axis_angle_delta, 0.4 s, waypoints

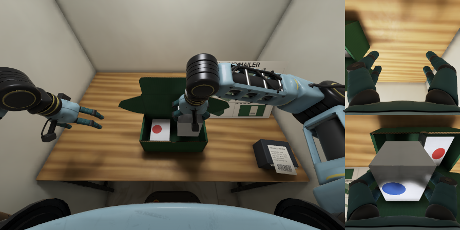R 400 -61 1003, 26 0 -97, 1 100 0, 78, tips 18 -47 131, 19 47 131, -19 47 131, -19 -47 131. L 377 325 991, 26 -1 -96, 1 100 0, 96, tips 19 56 131, 19 -56 131, -19 -56 131, -19 56 131. Base. Head 0 54. Camera 126 1 1383, 58 0 -81, 0 -100 0

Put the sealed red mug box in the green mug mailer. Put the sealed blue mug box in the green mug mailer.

right position: -0.1 0.0 -7.8; gripper: 6.3; thumb: 0.0 0.8 0.0; index: 0.0 -1.3 0.0; middle: 0.0 -1.4 0.0; ring: 0.0 1.4 0.0
left position: 0.0 0.0 0.0; gripper: 9.6; index: 0.0 0.0 0.0; middle: 0.0 -0.1 0.0; ring: 0.0 0.0 0.0
base: 0.0 0.0 0.0
head: 0.1 -0.1
